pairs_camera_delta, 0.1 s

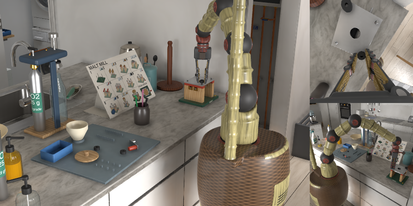R 260 -133 2639, 1 93 36, 99 4 -13, 26. Base. Camera 990, 0 -93 -36

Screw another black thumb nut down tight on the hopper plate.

position x=+0 y=+4 z=+2 grip=-10 | base forward=+0 left=+0 turn_left=+0.0
